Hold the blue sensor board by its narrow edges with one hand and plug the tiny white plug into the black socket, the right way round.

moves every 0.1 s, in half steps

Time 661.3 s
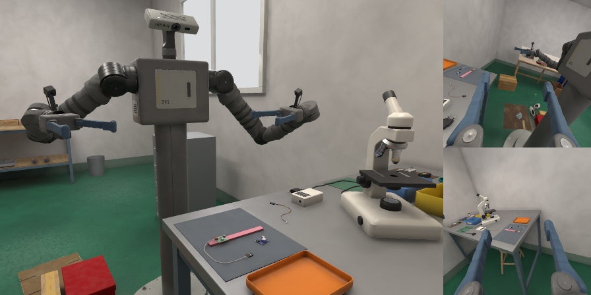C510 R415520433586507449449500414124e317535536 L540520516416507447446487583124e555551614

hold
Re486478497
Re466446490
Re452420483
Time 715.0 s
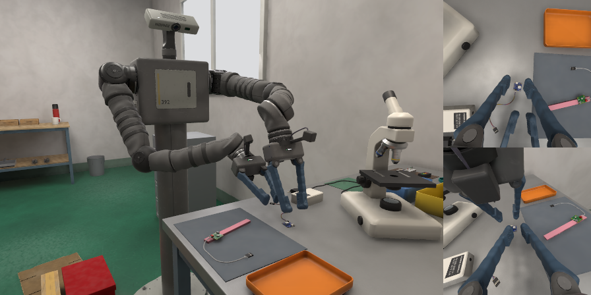C510 R534568426535541416408500462018e429557496 L546570414515592465409500459033e553497519

R425470511514486507500 L519428516
R439478505513490505500 L516444513
R460488503510494504500 L510462509
R479494502
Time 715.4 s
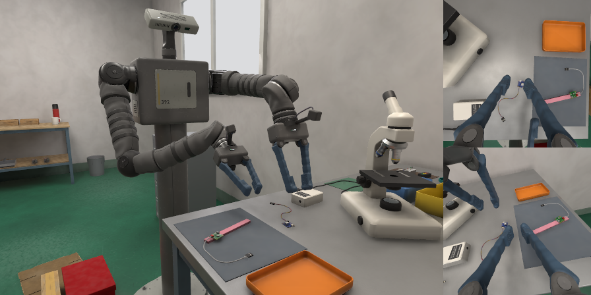C510 R521563429540549423411501455018e418559493 L549557417515592465409500460033e557491521

hold
hold
hold
L500500500
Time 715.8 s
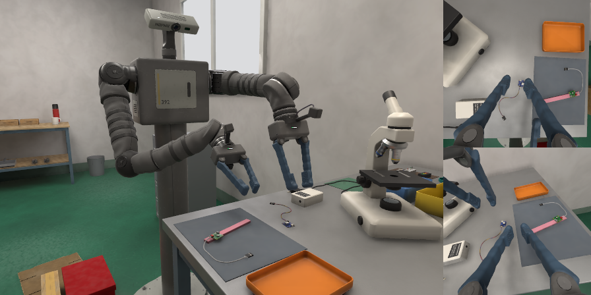C510 R520562429540550423411501454018e417559492 L550556417515593465409500460033e558490521

hold
hold
hold
hold
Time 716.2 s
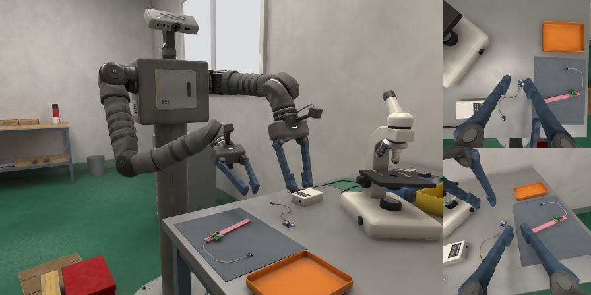C510 R520562429540550423411501454018e417559492 L549556417515593465409500460033e558490521

hold
hold
hold
hold
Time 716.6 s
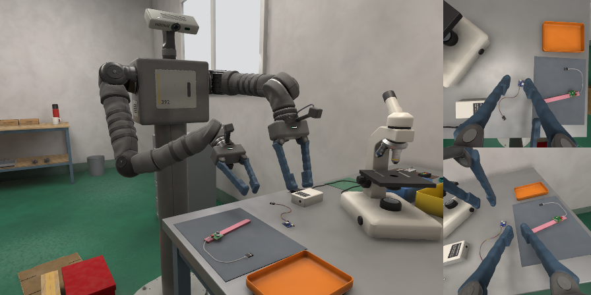C510 R520562429540550423411501454018e417559492 L549556417515593465409500460033e558490521

done
